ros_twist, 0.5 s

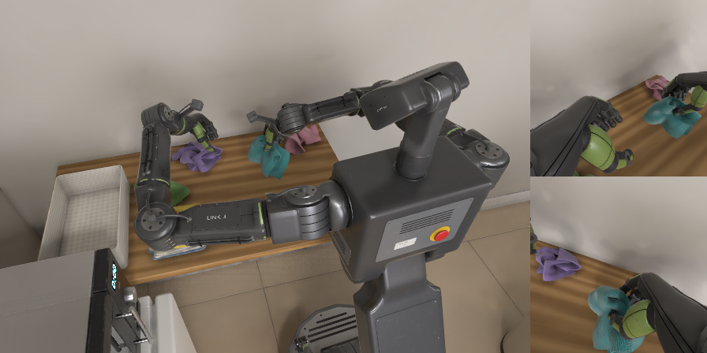R 454 188 1067, 9 25 -96, 96 -26 2, 11, tips 19 39 122, 20 75 125, 3 53 128, -12 54 122, -27 65 109. L 465 355 1125, -15 -45 -88, -95 30 1, 47, tips 15 -16 124, 21 -78 125, 4 -77 125, -13 -78 122, -28 -80 109. Base. Camera -444 442 1863, 68 -19 -71, -29 -95 -3

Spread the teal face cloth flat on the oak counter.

right_twist: {linear: {x: 0.007, y: -0.002, z: 0.008}, angular: {x: -0.24, y: 0.09, z: 0.18}}
right_gripper: {position: 0.000}
right_thumb: {thumb_x: 0.000, thumb_y: 0.000, thumb_z: 0.000}
right_index: {index_x: 0.000, index_y: 0.000, index_z: 0.000}
right_middle: {middle_x: 0.000, middle_y: 0.000, middle_z: 0.000}
right_ring: {ring_x: 0.000, ring_y: 0.000, ring_z: 0.000}
right_little: {little_x: 0.000, little_y: -0.002, little_z: 0.000}
left_twist: {linear: {x: -0.025, y: 0.036, z: -0.025}, angular: {x: 0.09, y: -0.03, z: 0.11}}
left_gripper: {position: 0.047}
left_thumb: {thumb_x: 0.000, thumb_y: 0.000, thumb_z: 0.000}
left_index: {index_x: 0.000, index_y: 0.000, index_z: 0.000}
left_middle: {middle_x: 0.000, middle_y: 0.000, middle_z: 0.000}
left_ring: {ring_x: 0.000, ring_y: 0.000, ring_z: 0.000}
left_little: {little_x: 0.000, little_y: 0.000, little_z: 0.000}
cmd_vel: {linear: {x: 0.000, y: 0.000}, angular: {z: 0.000}}
